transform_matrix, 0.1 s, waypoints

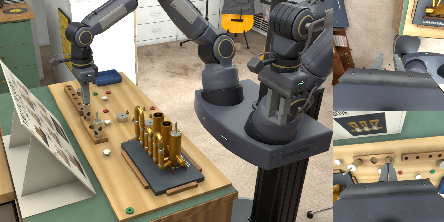R 568 -203 966, 0 0 -100, 0 -100 0, 4. L 266 376 1124, 0 0 -100, 0 -100 0, 30. Base. Camera 856 996 1583, -39 -79 -48, -90 44 1
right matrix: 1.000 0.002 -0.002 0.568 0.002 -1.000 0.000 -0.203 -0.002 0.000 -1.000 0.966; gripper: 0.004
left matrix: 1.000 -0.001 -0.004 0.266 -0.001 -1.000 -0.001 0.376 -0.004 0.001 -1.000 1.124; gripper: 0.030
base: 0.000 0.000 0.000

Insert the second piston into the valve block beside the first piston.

right matrix: 1.000 0.007 -0.001 0.562 0.007 -1.000 0.004 -0.193 -0.001 -0.004 -1.000 0.995; gripper: 0.000
left matrix: 1.000 0.000 -0.001 0.266 0.000 -1.000 0.000 0.376 -0.001 0.000 -1.000 1.124
